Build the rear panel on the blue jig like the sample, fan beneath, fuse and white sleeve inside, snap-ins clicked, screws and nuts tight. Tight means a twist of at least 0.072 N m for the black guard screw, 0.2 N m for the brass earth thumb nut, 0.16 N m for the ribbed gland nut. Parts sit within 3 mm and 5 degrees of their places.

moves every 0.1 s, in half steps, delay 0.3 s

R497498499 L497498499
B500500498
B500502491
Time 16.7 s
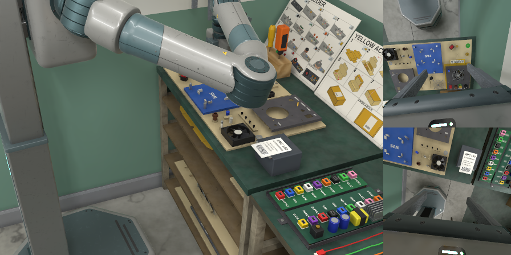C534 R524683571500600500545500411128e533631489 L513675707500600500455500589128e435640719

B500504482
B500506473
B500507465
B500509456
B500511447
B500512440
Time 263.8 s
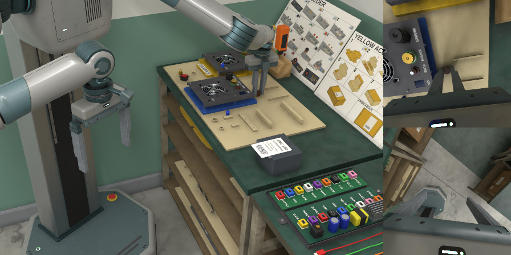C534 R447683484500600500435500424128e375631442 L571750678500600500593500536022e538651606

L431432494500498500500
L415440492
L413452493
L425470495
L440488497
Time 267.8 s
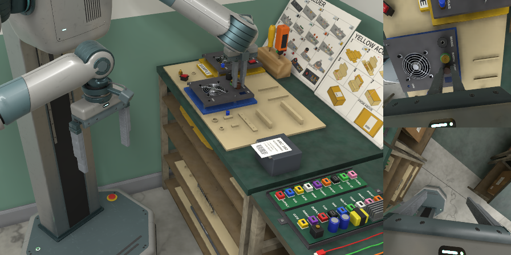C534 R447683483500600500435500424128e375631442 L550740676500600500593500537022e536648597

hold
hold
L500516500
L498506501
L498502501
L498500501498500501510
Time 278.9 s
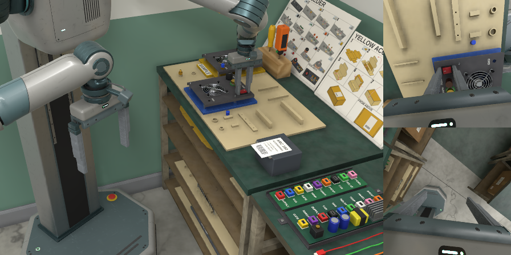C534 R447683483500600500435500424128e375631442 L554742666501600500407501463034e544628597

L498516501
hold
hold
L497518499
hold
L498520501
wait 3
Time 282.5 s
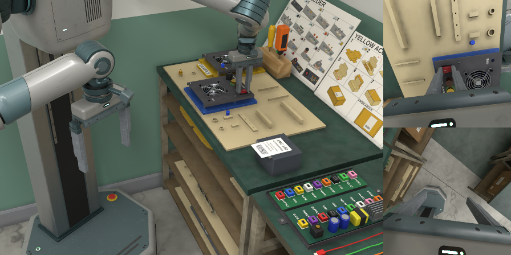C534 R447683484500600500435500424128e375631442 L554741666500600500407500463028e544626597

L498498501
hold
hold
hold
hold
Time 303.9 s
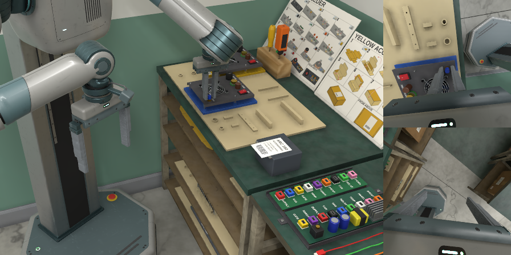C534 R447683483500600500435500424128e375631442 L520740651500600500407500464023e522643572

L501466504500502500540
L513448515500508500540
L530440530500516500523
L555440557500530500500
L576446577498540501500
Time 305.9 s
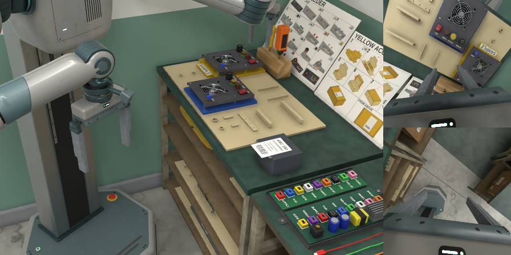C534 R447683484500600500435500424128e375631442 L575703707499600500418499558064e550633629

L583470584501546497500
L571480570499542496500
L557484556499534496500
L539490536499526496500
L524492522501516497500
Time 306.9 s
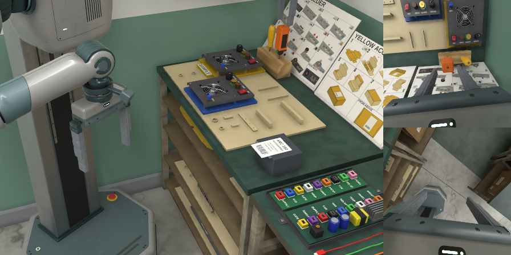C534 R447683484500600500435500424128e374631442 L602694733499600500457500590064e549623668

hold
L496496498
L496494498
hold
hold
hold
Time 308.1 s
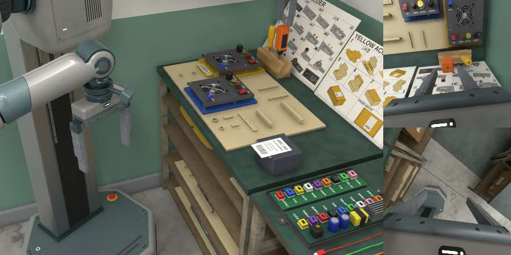C534 R447683484500600500435500424128e375631442 L602697734500600500461500592064e548626668

L497570499
L497564499
L497548499
L497532499
L497514499
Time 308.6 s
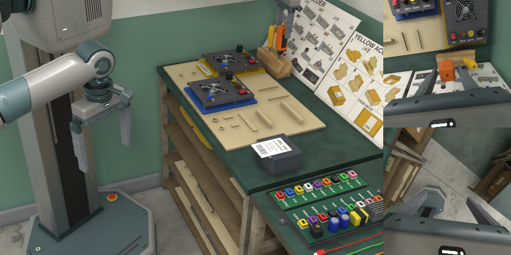C534 R447683484500600500435500424128e374631442 L601711734499600500462500593064e545633672

hold
hold
hold
L497498499499500498460
L497498499499500498460
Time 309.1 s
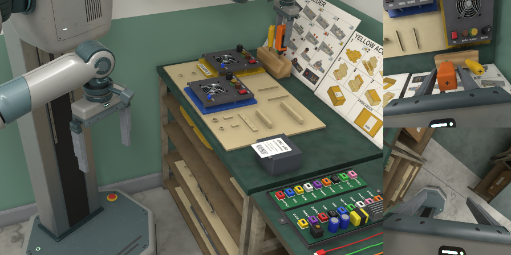C534 R447683484500600500435500424128e374631442 L601718734499600500462500592064e543635673

L496498501500500500460
L497496499500500500490
L497496499500500500490
L497496499500500500490
hold
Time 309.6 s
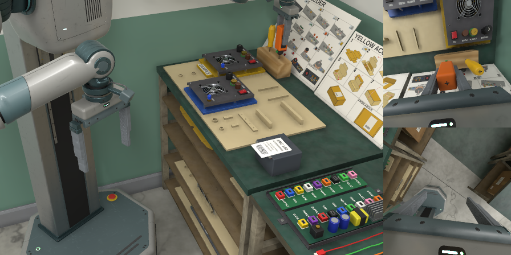C534 R447683484500600500435500424128e375631442 L601718734500600500462500592042e543635673

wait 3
L497484499
L497468499
L497444499e515468480
L496424498
L496416498
L493418497
L479430483
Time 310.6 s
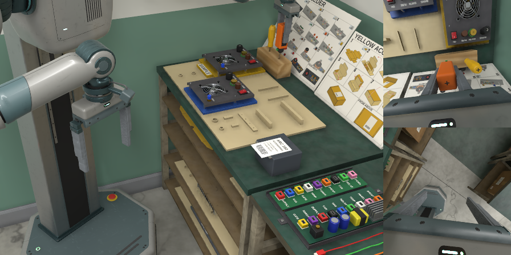C534 R448683484500600500435500424128e374631442 L602712734499600500462500593042e546631671

L461444464
L439464435
L421482415
L408494403e507526353
L401500400e499526359
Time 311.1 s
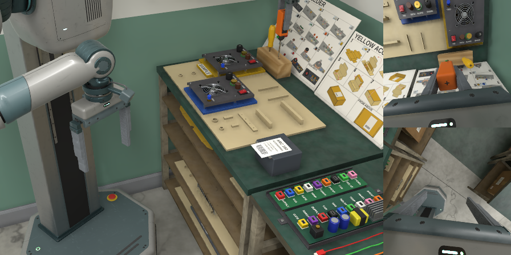C534 R447683484500600500435500424128e374631442 L598698730500600500462500592042e550628657

L401502400e491524369
L403502402e484526376
L403502402e479522379
L403502402e474520382
L401502400e469518386
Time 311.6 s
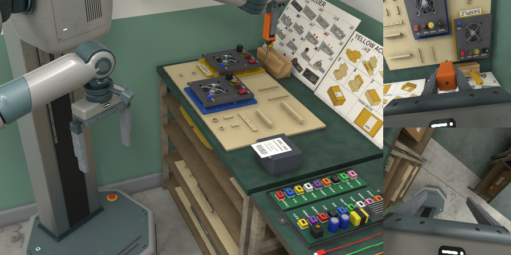C534 R447683484500600500435500424128e375631442 L579697710501600500462500592042e550633628

L401502400e464516389
L401502400
L403502402
L406502404
L411506410
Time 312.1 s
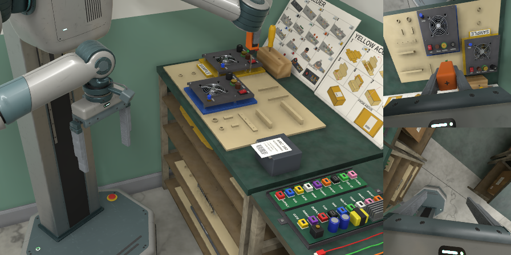C534 R447683484500600500435500424128e375631442 L559698689501600500462500593042e544637604

L425510425
L440516444
L463518467
L480518485
L492512496
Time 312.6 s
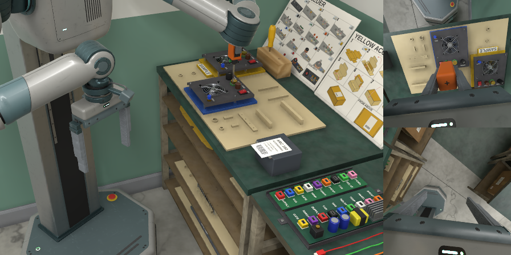C534 R447683483500600500435500424128e375631442 L541699669500600500462500593042e534639585

hold
hold
hold
L498498501
L500502500
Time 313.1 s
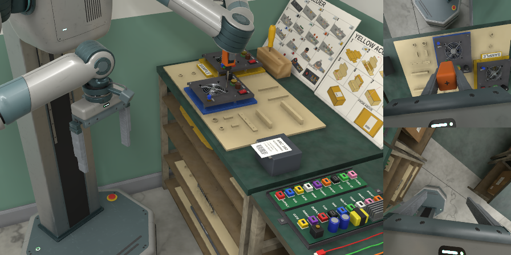C534 R447683484500600500435500424128e375631442 L538703666500600500462500592042e532641583

L501506502
L500508500
L498512501
L498512501
L497510502
hold
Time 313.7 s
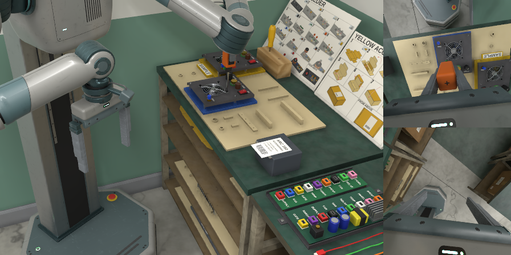C534 R447683484500600500435500424128e375631442 L538704666500600500462500592042e531642583

hold
hold
hold
L498506501
hold
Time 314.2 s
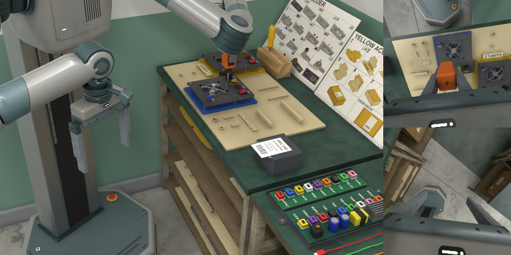C534 R447683483500600500435500424128e375631442 L538705666500600500462500592042e531643583

hold
L498508501
hold
hold
hold
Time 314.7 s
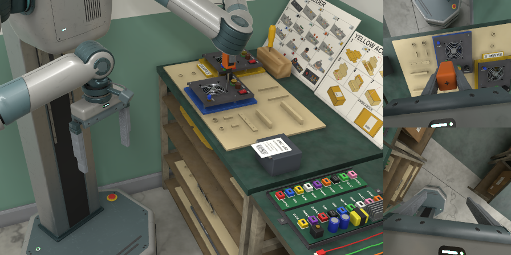C534 R447683483500600500435500424128e375631442 L538705666500600500462500592042e531643583

hold
hold
L497508502
hold
hold
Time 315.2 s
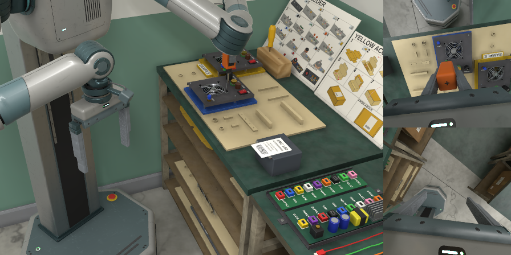C534 R447683483500600500435500424128e375631442 L538705666500600500462500592042e531643582

hold
L498508501
hold
L498508501
hold
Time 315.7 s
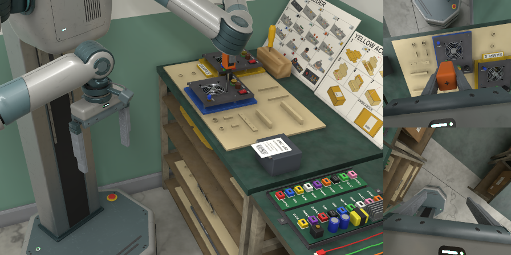C534 R447683483500600500435500424128e375631442 L538705666500600500462500592042e531643583

hold
hold
hold
L498508501
hold
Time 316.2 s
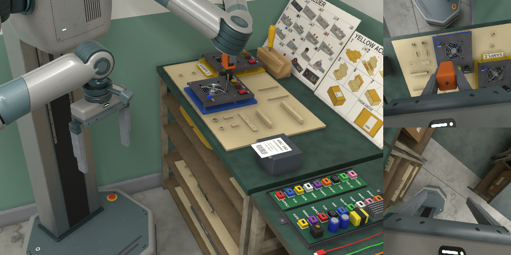C534 R447683483500600500435500424128e375631442 L538706666500600500462500592042e531643583

L497508502
hold
hold
L498508501
L498510501
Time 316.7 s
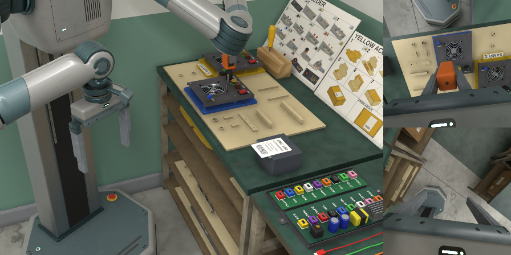C534 R447683483500600500435500424128e375631442 L538706666500600500462500592042e531643583

hold
hold
hold
hold
hold
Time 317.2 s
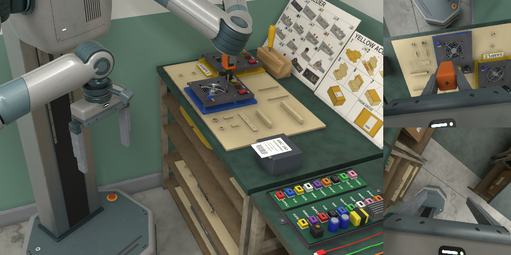C534 R447683483500600500435500424128e375631442 L538706666500600500462500592042e530643582

hold
hold
hold
hold
hold
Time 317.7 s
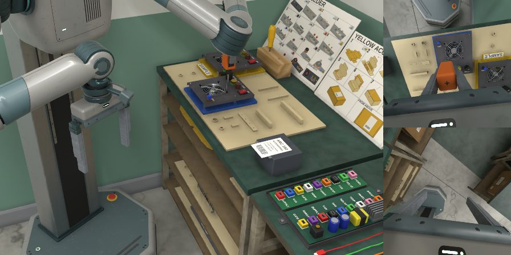C534 R447683483500600500435500424128e375631442 L538706666500600500462500592042e530643582

hold
hold
L498510501
hold
hold
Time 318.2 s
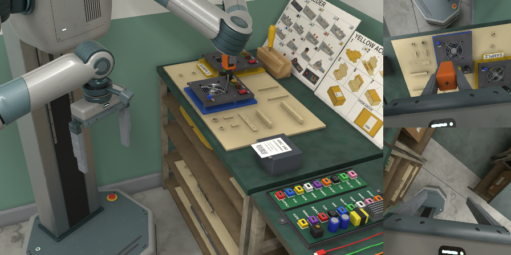C534 R447683483500600500435500424128e375631442 L538706666500600500461500592042e530643582

hold
hold
hold
hold
hold
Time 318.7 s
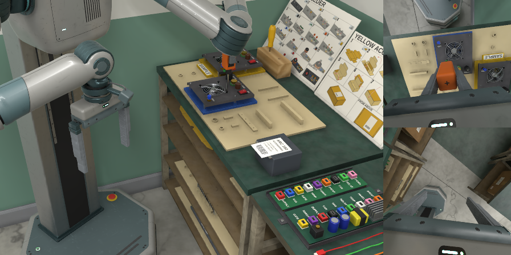C534 R447683483500600500435500424128e375631442 L538706666500600500460500592042e530643582

L499504503498498501500
L499500503498494501500
L498498501
L498496501
L497492502
L497490502
L497488502
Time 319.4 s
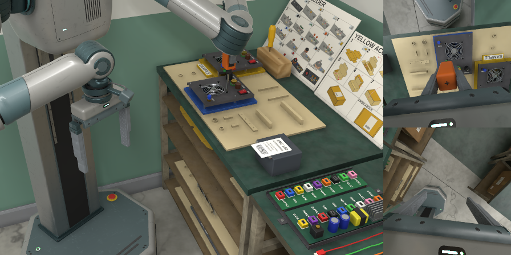C534 R447683483500600500435500424128e375631442 L538706666500600500458500591042e531643582

L498490501
hold
hold
L498496501
hold
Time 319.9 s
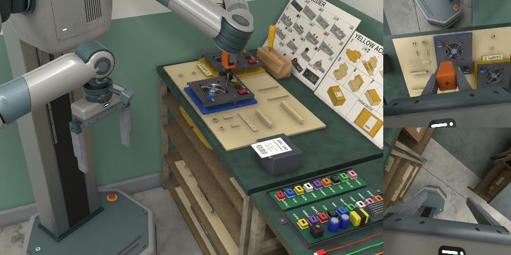C534 R447683484500600500435500424128e375631442 L538705666500600500458500591042e531642583

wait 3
L499498503
hold
hold
L498498501
hold
hold
L498490501
L494482499
L478470493
L456464484
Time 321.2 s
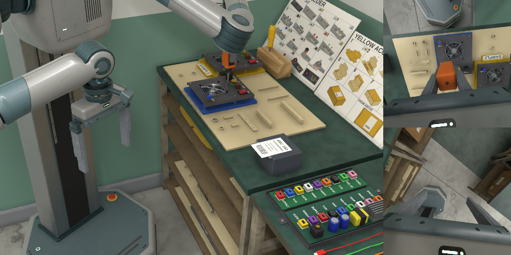C534 R447683484500600500435500424128e375631442 L538705666500600500458500591042e531642583

L427470474
L410484466
L414502469
L429512473
L457516486
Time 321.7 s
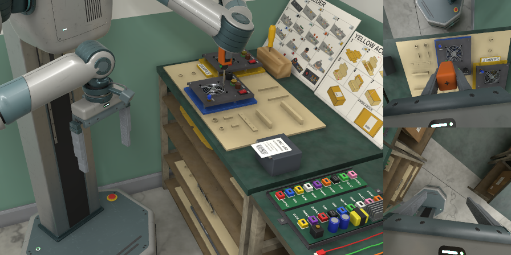C534 R447683484500600500435500424128e375631442 L531700663500600500458500591042e529640579

L477516494
hold
hold
hold
L498498501
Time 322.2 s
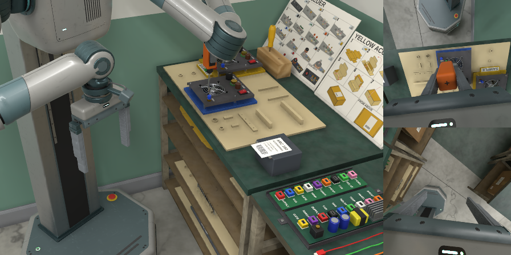C534 R447683483500600500435500424128e375631442 L519702659500600500458500591042e525644576

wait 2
L499500503
L499502503
L499506503
L498508501
L498510501
L498512501
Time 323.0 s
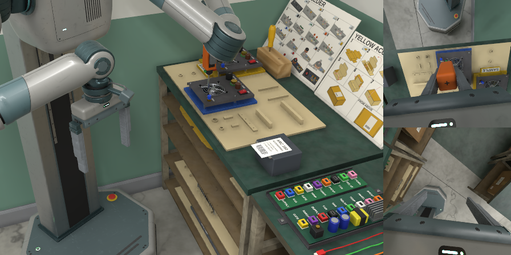C534 R447683483500600500435500424128e375631442 L519703659500600500458500591042e525645576

L498510501
hold
hold
L499510503
hold
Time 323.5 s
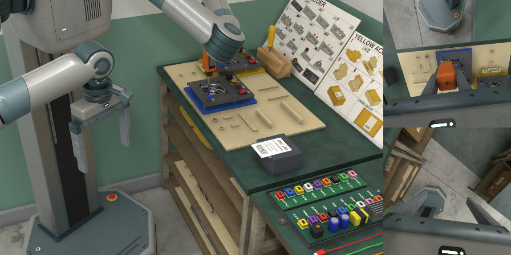C534 R447683483500600500435500424128e375631442 L519705658500600500458500591042e524646576

hold
hold
hold
L499510503
hold
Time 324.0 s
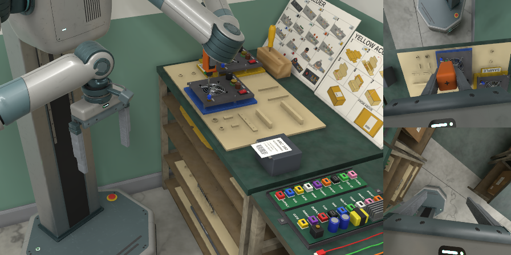C534 R447683483500600500435500424128e375631443 L519705658500600500458500591042e524646576

L499510503
hold
hold
hold
L499510503
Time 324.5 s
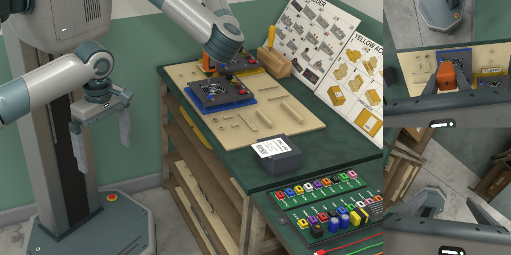C534 R447683483500600500435500424128e375631442 L519705658500600500458500591042e524646576

hold
L498510501
hold
hold
L499510503500500500500
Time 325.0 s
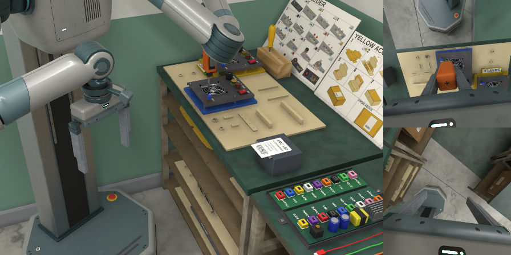C534 R447683483500600500435500424128e375631442 L519705658500600500458500591042e524646576

hold
hold
L499510503
hold
hold
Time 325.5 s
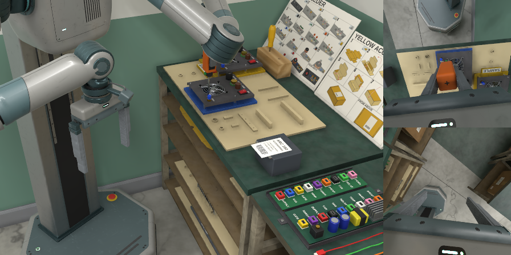C534 R447683483500600500435500424128e375631442 L519706658500600500458500591042e524646575

hold
L499510503
hold
hold
hold
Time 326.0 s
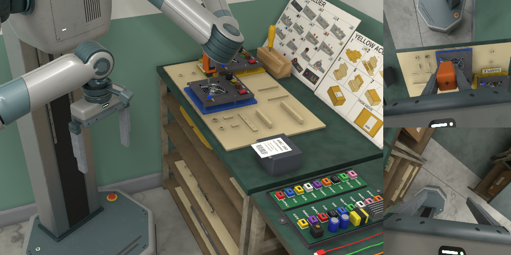C534 R447683483500600500435500424128e375631442 L519706658500600500458500591042e524646575

hold
L499510503
hold
hold
hold
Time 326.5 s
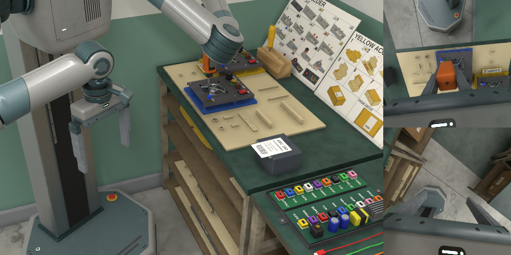C534 R447683483500600500435500424128e375631442 L519706658500600500458500591042e524646575

hold
hold
hold
hold
hold
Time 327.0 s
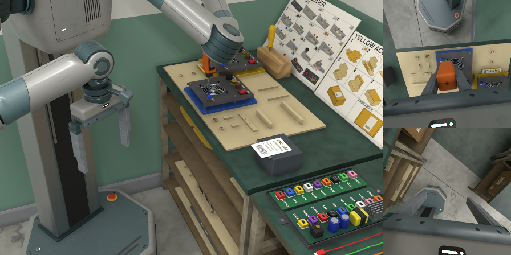C534 R447683483500600500435500424128e375631442 L519706658500600500457500590042e524646575

hold
hold
L499510503
L499512503
hold
hold
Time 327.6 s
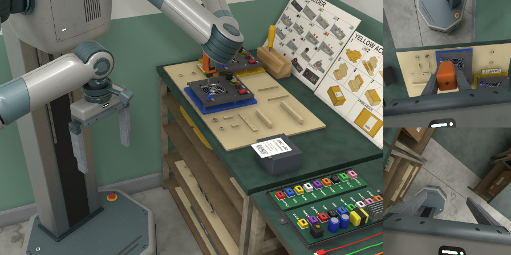C534 R447683483500600500435500424128e375631442 L519706658500600500457500590042e524646575

hold
hold
L499514503
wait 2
L499508503500498500500
L499502503500496500500
L499500503
L499498503
L499494503500498500500
L498492501
L498490501
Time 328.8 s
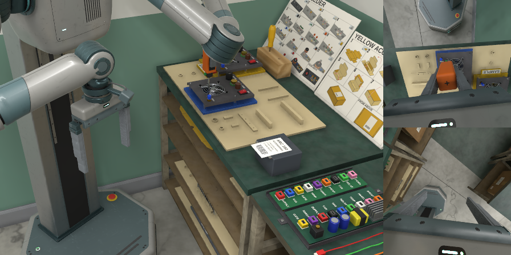C534 R447683483500600500435500424128e375631442 L519706658500600500455500590042e524646575

L497490502
L498492501
hold
hold
hold
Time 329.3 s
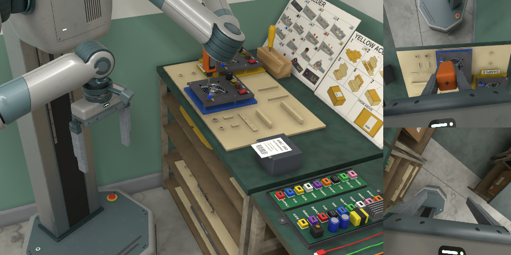C534 R447683483500600500435500424128e375631442 L519705659500600500455500589042e524645575

L499492503
L496484505
L491470523e527478518
L481464544e553458544
L471472572e570470579
L464486589e574478602
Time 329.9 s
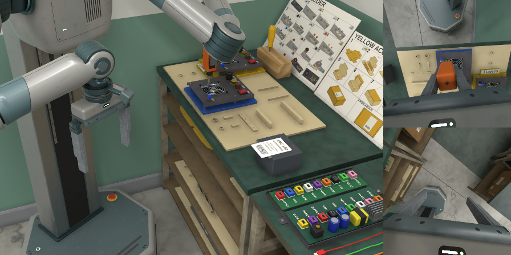C534 R447683483500600500435500424128e375631442 L519703659500600500455500589042e526644576

L463502588e563488600
L470512571e543492582
L481516544e520502544
L490514521e504508514
L494508506
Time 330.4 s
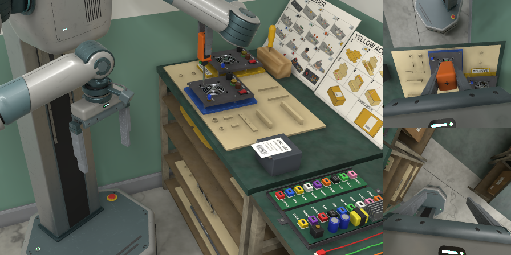C534 R447683484500600500435500424128e375631442 L513700674500600499455501589042e540639597

hold
hold
hold
L498500501
L497502499
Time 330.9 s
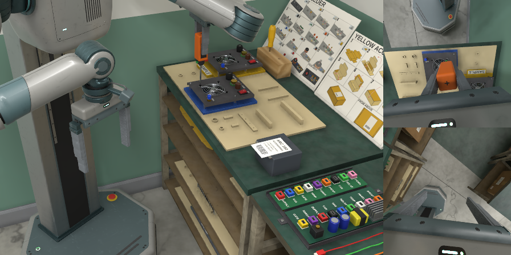C534 R447683483500600500435500424128e375631442 L512703678500600500455500589042e541640600

L497506499
L497506499
L498510501
L498512501
L497510502
